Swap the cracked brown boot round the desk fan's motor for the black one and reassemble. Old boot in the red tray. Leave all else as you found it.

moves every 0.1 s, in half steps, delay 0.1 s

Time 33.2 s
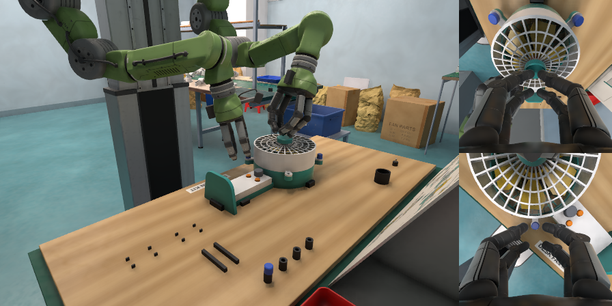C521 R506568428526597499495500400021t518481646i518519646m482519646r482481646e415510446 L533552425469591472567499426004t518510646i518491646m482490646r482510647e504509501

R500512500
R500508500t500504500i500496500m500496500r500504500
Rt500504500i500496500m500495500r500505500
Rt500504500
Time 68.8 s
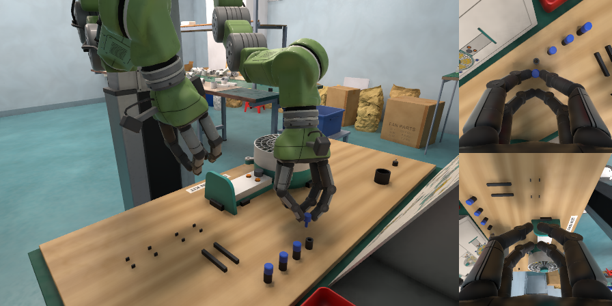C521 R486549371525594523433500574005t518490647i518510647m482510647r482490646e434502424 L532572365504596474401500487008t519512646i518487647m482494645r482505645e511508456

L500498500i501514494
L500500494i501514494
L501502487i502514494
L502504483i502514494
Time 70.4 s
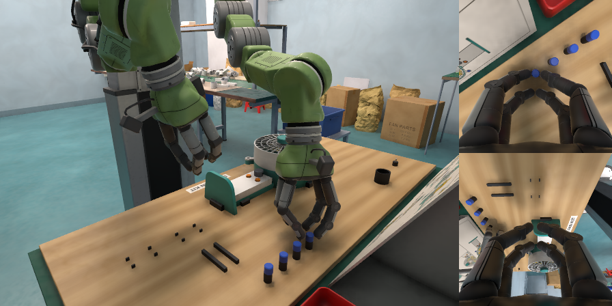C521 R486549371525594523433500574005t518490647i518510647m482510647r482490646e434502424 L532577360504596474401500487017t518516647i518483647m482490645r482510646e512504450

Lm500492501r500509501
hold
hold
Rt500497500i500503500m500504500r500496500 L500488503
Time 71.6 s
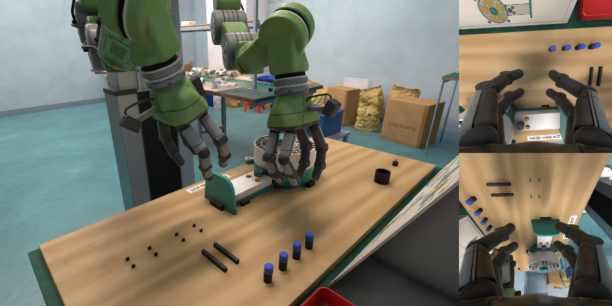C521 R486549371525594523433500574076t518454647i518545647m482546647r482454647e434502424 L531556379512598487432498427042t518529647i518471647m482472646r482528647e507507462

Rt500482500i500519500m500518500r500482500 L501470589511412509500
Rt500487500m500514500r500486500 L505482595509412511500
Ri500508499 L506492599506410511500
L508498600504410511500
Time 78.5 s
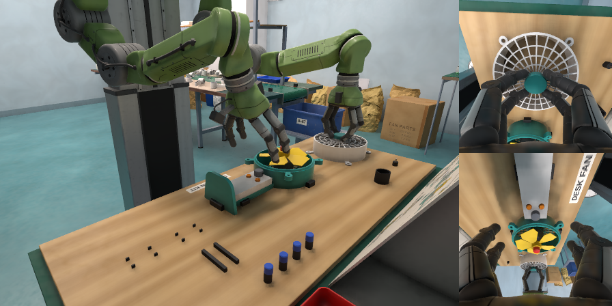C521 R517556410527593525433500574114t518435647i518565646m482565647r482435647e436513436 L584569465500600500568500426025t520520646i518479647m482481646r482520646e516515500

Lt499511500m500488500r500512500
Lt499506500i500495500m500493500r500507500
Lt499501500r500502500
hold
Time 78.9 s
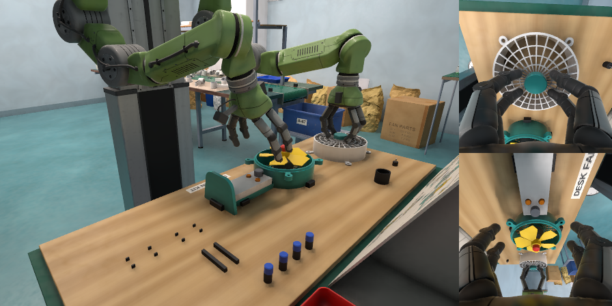C521 R517556411528593525433500574114t518435647i518565646m482565647r482435647e436513436 L584569465500600500568500426043t518529646i518471647m482471646r482530646e516515500

hold
hold
hold
R496498499 L496498499
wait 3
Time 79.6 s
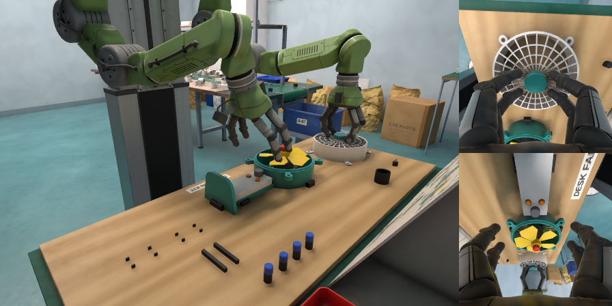C521 R517556411528593525433500574114t518435647i518565646m482565647r482435647e436513436 L584569464500600500568500426043t518529646i518471647m482471646r482530646e516515500

R499508502 L499492502e500490500
R500518503 L497482500
R502532504 L493468496500498500500
R502544507 L488458489499490502500t500498500i500503500m500502500r500498500
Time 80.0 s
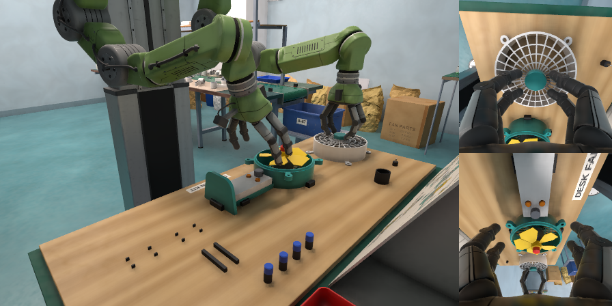C521 R518560411528593525433500574114t518435647i518565646m482565647r482435647e436514436 L583565464500600500568500427043t518529646i518471647m482471646r482530646e516512500

R503546505 L474452472496474505500t500495500i500505500m500504500r500495500
R502542504 L456454456492458506500
R500534503 L443462444488442508500t500499500i500501500m500501500r500499500
R497526503 L437470439485428508500t500496499i500507498m500507499r500493499
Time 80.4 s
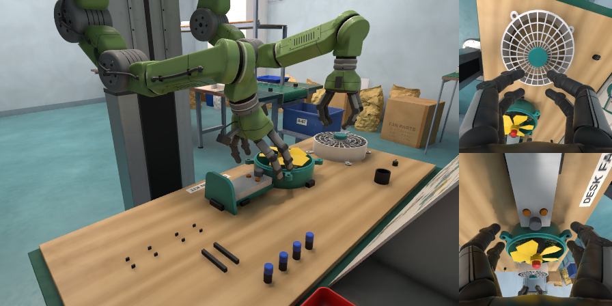C521 R519570412528593525433500574114t518435647i518565646m482565647r482435647e435517437 L575556455497600493587499451034t518525646i518475647m482474646r482525646e513511499

R499520502 L437480445482424508500t500499500i500501500m500501500r500499500
R497518500 L439488451479422506500t500497499i500505499m500504499r500495499
R496522502m500498500e500516500 L442494457479420503500t500501501i500498501m500499501r500501501e478522513
R495524503m500497500 L443496458479422500500
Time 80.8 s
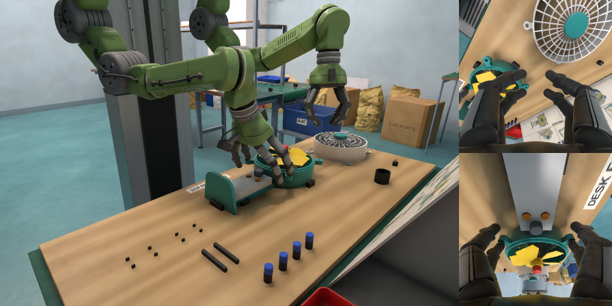C521 R519571412529592525433501574114t518435647i518565646m482568646r482435647e436518436 L562552443503598479600499508028t518523646i518479646m482477646r482522646e505518503

R495524503 L444496461477426496500
Rm500496501 L445496465474434493500r500501500
Rm500496502r500501500 L451500471471452488500
Rm500495502 L456502477468468482500
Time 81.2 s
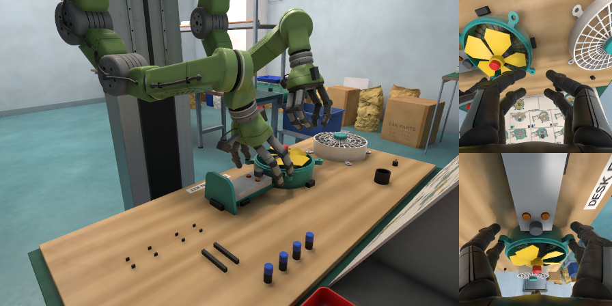C521 R519571412530592526433501574114t518435647i518565646m482567645r482435646e435519436 L551551435523591467585499553032t518524647i518476647m482476647r482524647e495525513

Rm500495503 L458502481465482480500
Rm500494503 L459502483463488475500
Rm500493503 L461504484463490473500
L461506484463492473500
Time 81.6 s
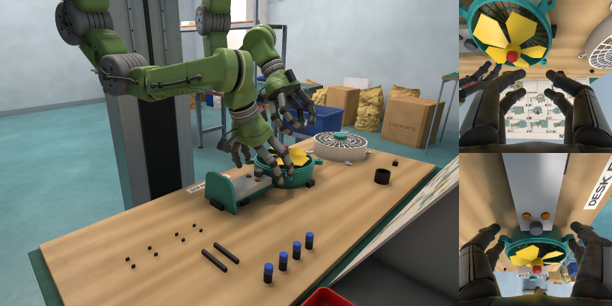C521 R519571412529592526433500574114t518435647i518565646m482567646r482435646e436518436 L542551431543574448577499563032t518524647i518476647m482476647r482524647e488526532

Rm500493503r500501501 L462508485464494474500
Rm500492503 L465512485469494475500
L474520485476496479500
L483526485483498485500
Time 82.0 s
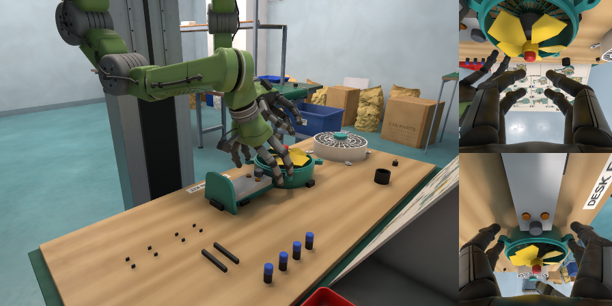C521 R519571412529592526433500574114t518435647i518565646m482567646r482434646e436518436 L535553427557552436574499567032t518524647i518476647m482476647r482524647e495525544

Rm500492502r500502501 L494528489490498494500
Rm500491502 L500526494
L501520498500500500500
Rr500502502 L503514500
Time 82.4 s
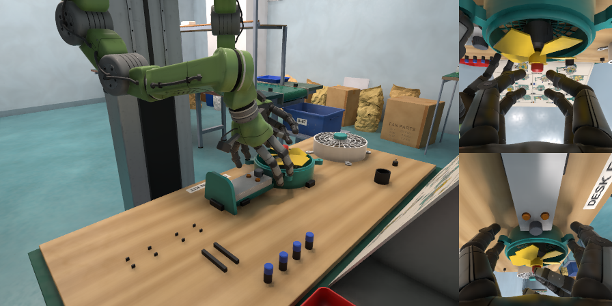C521 R519571412529592526433500574114t518435647i518565646m482567646r482434646e436518436 L534558426560547435574500567032t518524647i518476647m482476647r482524647e497526544

Rm500490503r500503502 L503508500
hold
Rm500490503 L501504498
hold
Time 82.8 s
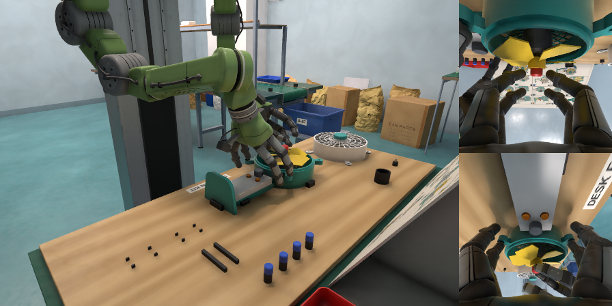C521 R519571412529592526433501574114t518435647i518565646m482566646r482434647e436518436 L534559426560547435574500567032t518524647i518476647m482476647r482524647e497526544

Rm500489503
hold
Rr500504501
Rm500488503
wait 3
Rm500487503r500505501 L503502497
L505504497
hold
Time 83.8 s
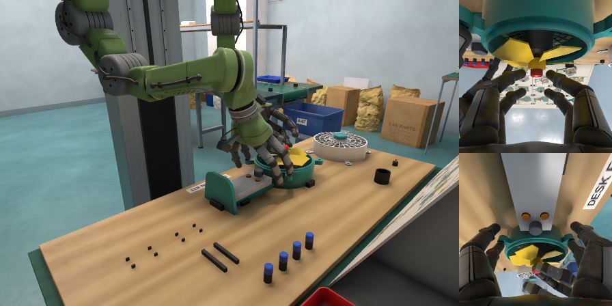C521 R519571412529592526433500574114t518435647i518565646m482566646r482434646e436518436 L534560426560547435574500567032t518524647i518476647m482476647r482524647e497526543

L503502497
Rm500486504
Rr500506502
L501500498
Rm500485503
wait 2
Rm500485503r500507502
Lt500498500i500501500m500501500r500499500
Rm500484503 L501502498495500496500t500497499i500504499m500504499r500496499
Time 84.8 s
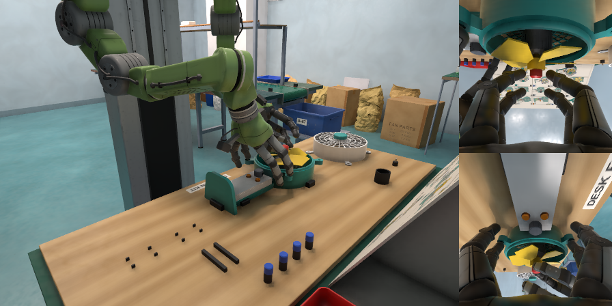C521 R519571412529592526433500574114t518435647i518565646m482566646r482434646e436518436 L535560426560547435574500567032t518524647i518476647m482476647r482524647e497526543

Rr500508502 L500504500491500492500t500499500i500501500m500501500r500499500
L500506503483500485500t500496499i500504499m500504499r500496499
L499508504476500479500t500491497i500512496m500512496r500488496
L497506503476500479500t500499500i500501500m500501500r500499500
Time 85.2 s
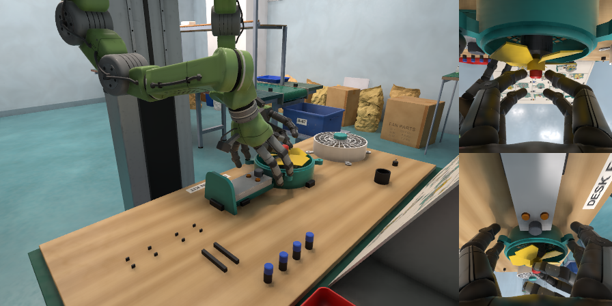C521 R519571412529592526433500574114t518435647i518565646m482566646r482434646e436518436 L534560426563535431574500568025t518520646i518480646m482479646r482521646e499526545

Rm500483503r500509502 L499506502482500484500t500502501i500498501
L500506500489502491500t500504501i500496502
Lt500503501i500496502r500503501
Li500498501
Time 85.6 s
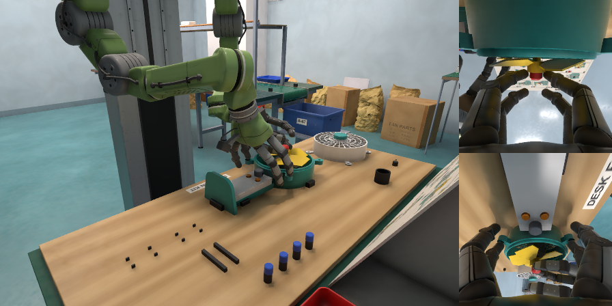C521 R519571412529592526433500574114t518435647i518565646m482566646r482434646e436518436 L534561427565520427574500567026t518521646i518479647m482480646r482520646e501526546

Rm500482504r500510502
Lt500499500i500501499
Rr500510503
Rr500510503
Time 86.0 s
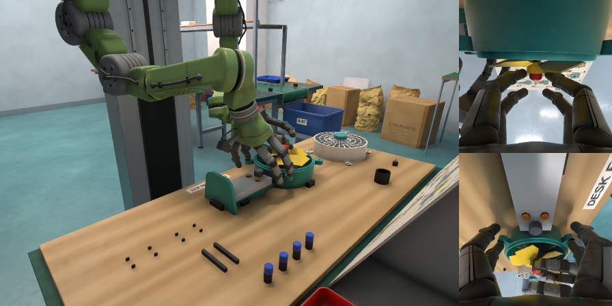C521 R519571412529592526433500574114t518435647i518565646m482566646r482434646e436518436 L534561427565520427574500567027t518522647i518478647m482479646r482521646e501526546

Rm500481504
Rr500511503
Rm500481504
hold
Rm500480504
Lt500499499
Lt500494499i500505500m500504500r500496500
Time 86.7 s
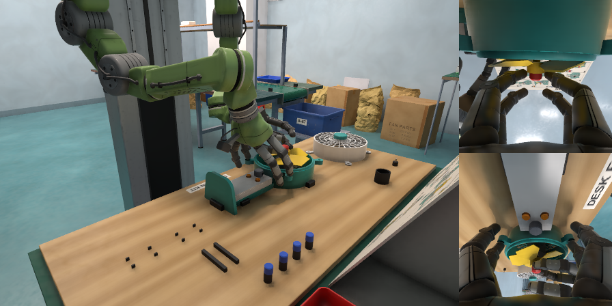C521 R519571412529592526433500574114t518435647i518565646m482566646r482434647e436518436 L534561427565520427574500567027t518522647i518479646m482479646r482521646e501526546

Rr500512502 L501500498t500495500
Rm500479503 Lt500501500i500499500r500495500
Li500499499m500504500r500495500
Lm500504500r500496500
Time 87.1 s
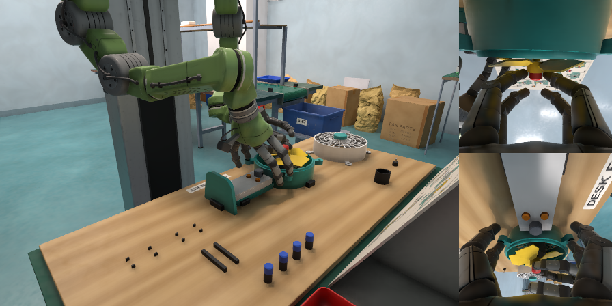C521 R519571412529592526433500574114t518435647i518565646m482566646r482434646e436518436 L534560427565520427574500567025t518520647i518479647m482483646r482517646e501526546

Lm500504500r500495500
Rm500478504r500513503 Lm500504500r500495500
Lm500504500r500495500
Li500499500m500504500r500495500
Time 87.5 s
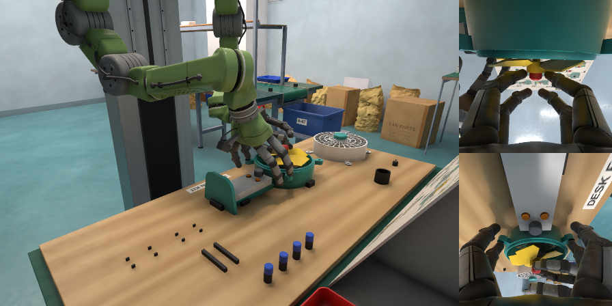C521 R519571412529592526433500574114t518435647i518565646m482566646r482434646e436518436 L534561427565520427574500567027t518521646i518478646m482488646r482511647e501526546

Rr500514503 Lm500504500r500495500
Lm500504500r500495500
Rm500477504 Lm500504500
Lm500505500
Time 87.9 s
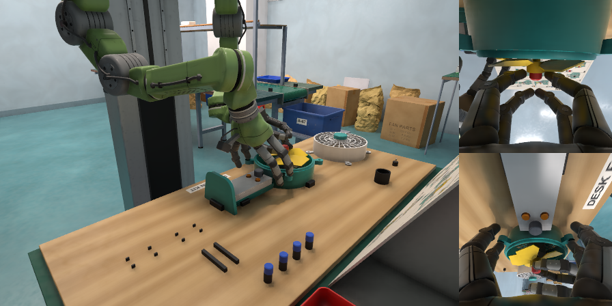C521 R519571412529592526433500574114t518435647i518565646m482566646r482434646e436518436 L534561427565520427574500567028t518521646i518478646m482492647r482506647e501526546

Lt500486495i500520493m500519490r500480489
Rr500515503 Lt500498500i500502500m500503499r500498499
Lt500499500i500501500m500505498r500495498
Rm500476504 Lt500488495i500517493m500523487r500477487
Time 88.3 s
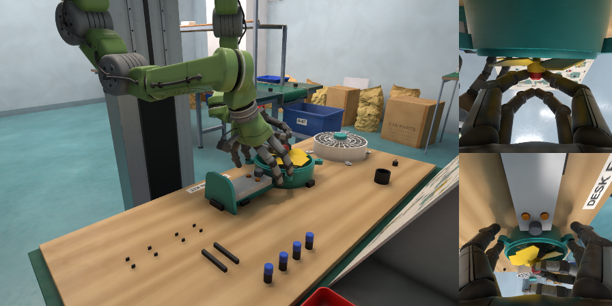C521 R519571412529592526433500574114t518435647i518565646m482566646r482434646e436518436 L534560427565520427574500567020t518518646i518482645m482493647r482506647e501526546

Lt501475487i500535480m500539472r500461471
Rr500515503 Lt501470482i500541472m500545462r500455461
Lt500472484i500539474m500544463r500456462
Li500541473m500544463r500455462
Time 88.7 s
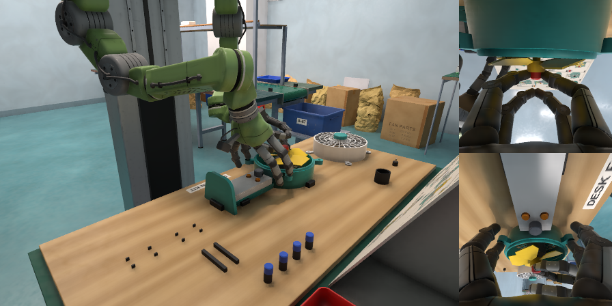C521 R519571412529592526433500574115t518435647i518565646m482566646r482434646e436518436 L534560427565520427574500567013t519514644i518485644m482495646r482504646e501526546

hold
Rm500476504r500516503 Li500541472
hold
hold
hold
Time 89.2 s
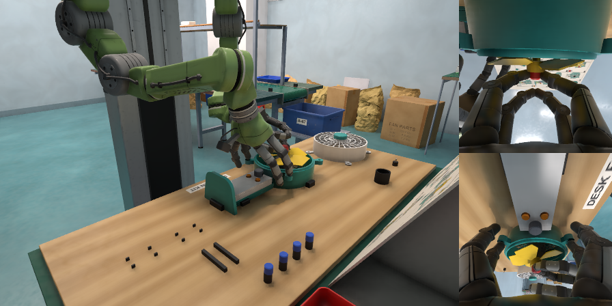C521 R519571412529592526433500574114t518435647i518565646m482565647r482435647e436518436 L534560427565520427574501567012t518513643i518485645m482495646r482504646e501526546

Rm500476503r500515503
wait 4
Rr500514503
hold
Rm500489502
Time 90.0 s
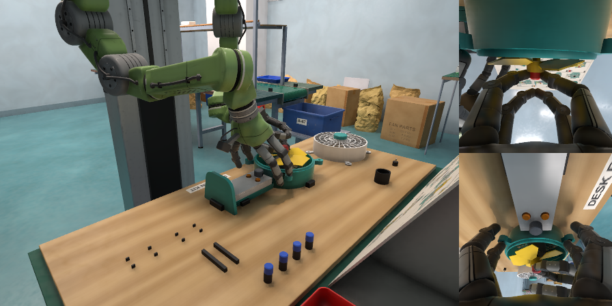C521 R519571412529592526433500574114t518435647i518565646m482558648r482440648e436519436 L534560427565520427574500567012t518513643i518485645m482495646r482504646e501526546

Rm500491502r500505502 Lt500474486i500542471
Rm500492502r500503501
Rm500493502r500502501
Rm500495502r500501500
Rm500496502r500499500
Rm500497502r500498500
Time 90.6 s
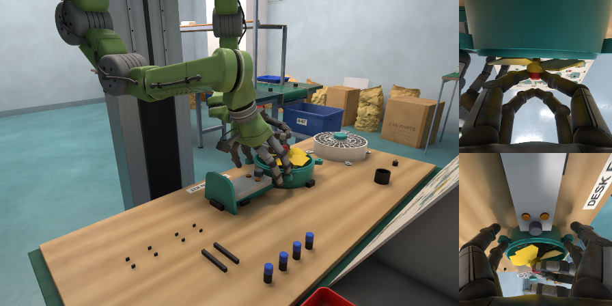C521 R519571412529592526433500574114t518435647i518565646m482559648r482441648e436518436 L534560427565520427574500567012t518513644i518485645m482495646r482504646e501526546

Rm500498501r500497500
Rm500499501r500496500
Rm500500501r500495499
Rm500501501
Rm500502500r500494498
Rm500503500r500493498
Rm500503500r500492498
Rm500504500r500491499
Rm500505499r500490498
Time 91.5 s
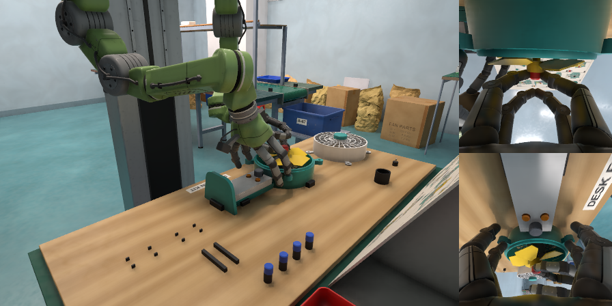C521 R519571412529592526433500574114t518435647i518565646m482561648r482440647e436518436 L534560427565520427574500567012t518513644i518485645m482495646r482504646e501526546

Rr500489498
Rm500506499r500488498 L503500497t501475486i500542469
Rm500507499r500487497 L504496495
Rm500508499 L505488494
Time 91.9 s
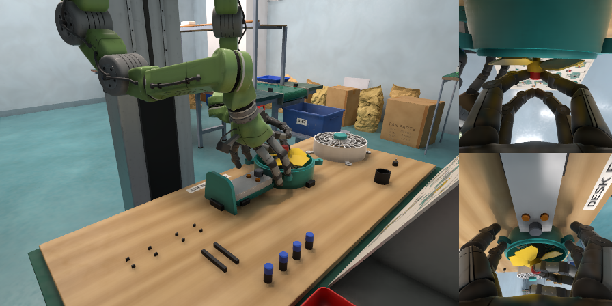C521 R519571412529592526433501574114t518435647i518565646m482561647r482440648e435519436 L534560427565521427574500567013t519513644i518485645m482495646r482504646e501526546

Rm500509498r500486496 L508478491t500478489i500539474m500541468r500458467
Rm500510498r500485496 L508480491t499476487i500538474m500543465r500457464
Rr500484496 L505490494t499479487i500525484m500545463r500456462
Rm500511498r500483495 L504494495t500478487i500525484
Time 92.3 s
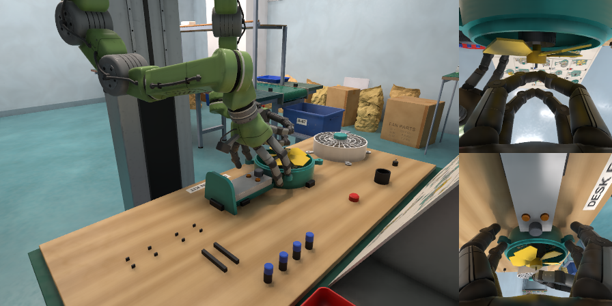C521 R519571412529592526433501574114t518435647i518565646m482561647r482440648e435519436 L535556425565521427574500567000t518507642i518498638m482495646r482504646e500526545

Rm500512498r500482495 L504496498t500506505i500491509m500501501r500500501
Rm500513497r500481495 Lt500506505i500491508
Rm500514497r500480494 L501500498t500503504i500494506
Rr500479494 Lt500498501i500500502r500498499
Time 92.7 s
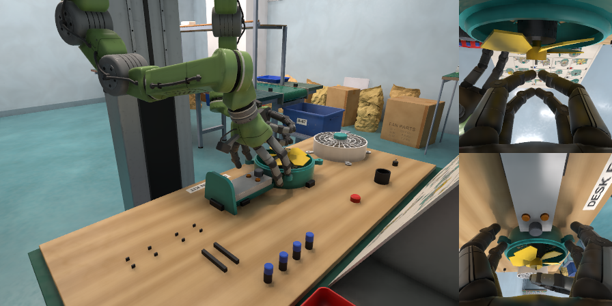C521 R519571412529592526433500574114t518435647i518565646m482561648r482440648e436519436 L535556425565520427574500567005t518512646i518491646m482493648r482506648e499526546

Rm500515496r500478493 Lt500496501i500504501
R501500498500500500500m500516496 Lt500495500i500505500
Rm500517496r500477493 Lt500495500
Rm500516495r500480493 Lt500487493i500518490m500520489r500480489
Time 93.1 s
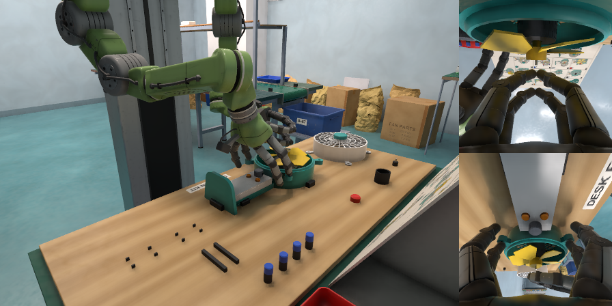C521 R519571412530592527433500574114t518435647i518565646m482573645r482423643e436519436 L536556425565521427574500567000t518508647i518494647m482493648r482507648e499526545

Rm500497500r500506502 Lt500475485i500535476m500536475r500464475
Rm500490502r500515505 Lt500467476i500545462m500546460r500454460
R497500503m500489503r500515505 Lt500470477i500543463m500544461r500456461
R497502503 Lt500479485i500532475m500533474r500467474
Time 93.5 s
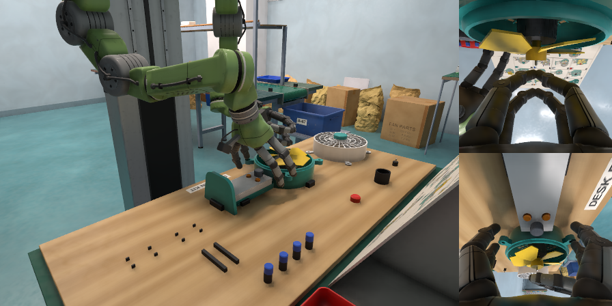C521 R519572412529592526433500574115t518435647i518565646m482570645r482431646e436519436 L536556425565521427574500567000t518505645i518496646m482496646r482505646e499526545

R499506502499500502500r500504501 Lt500501496i500505494m500506493r500494493
R499510502m500494502 Lt500519501i500481501m500481500r500518500
R497514503497502503500m500493502r500504501 Lt500521502i500476503m500477502r500522502
R495516503m500492502 Lt500517503i500479504r500520503
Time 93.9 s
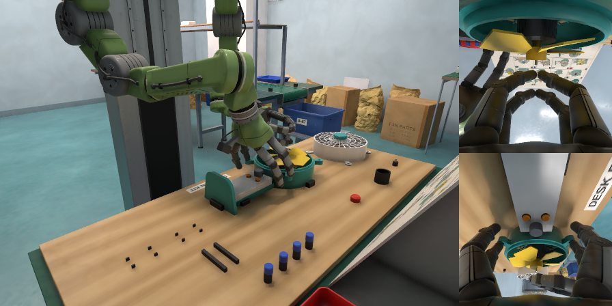C521 R519572412529592525433501574114t518435647i518565646m482570645r482432646e436519436 L536556425565521427574500567020t518520646i518484646m482484645r482516646e499526545

R495518503m500491502r500505501 Lt500506501i500490501m500490501r500510501
Rm500491503
Rm500490503r500507502 Lt500499500i500500499
Rr500508502 Li500501500m500501500r500499500
Rm500489503r500509503 Lt500499500
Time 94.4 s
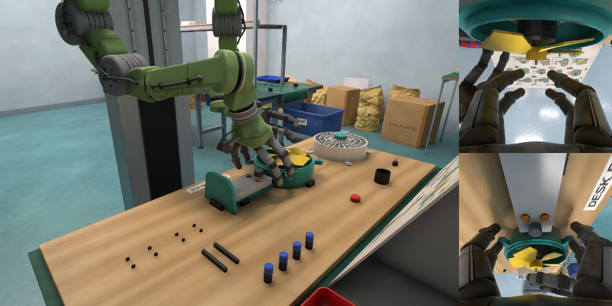C521 R519572412529592526433500574114t518435647i518565646m482569645r482431645e436519436 L535556425565520427574500567034t518525647i518475647m482474646r482525647e499526545

Rm500488503 Lt500499500
R496516502497500503500m500487504r500510503 Lm500501500r500499500
Rr500511503
R496518502m500486504r500512503 Lt500499500i500501500m500501500r500499500
Rm500485504 Lm500501500
Rr500513503
Rm500484504r500514504 L500502500503500503500
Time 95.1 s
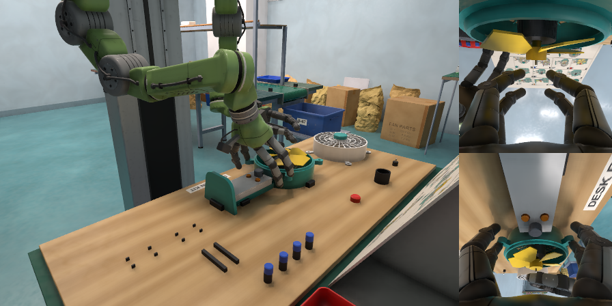C521 R519572412529592526433500574114t518435647i518565646m482569646r482431645e436519436 L535556425565520427574500567032t518524647i518476647m482476646r482524647e499526545

Rm500483504 L500502500508500507500
Rm500482504r500515504 L499506502512500511500
Rr500516504 L499510502517500515500
Rm500481504r500517504 L499508502518500516500
